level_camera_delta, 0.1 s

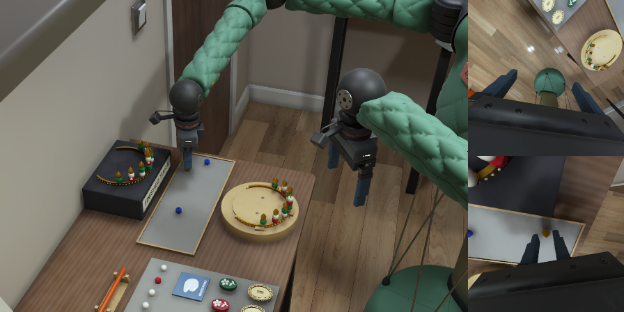R -98 1104 1388, 0 100 0, -13 0 99, 27. L 246 827 985, 0 100 0, -31 0 95, 110. Base. Camera 1948, 2 62 79, 100 -3 0

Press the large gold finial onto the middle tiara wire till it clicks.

R500516500500500500500 L500500500500500500500 B500500500
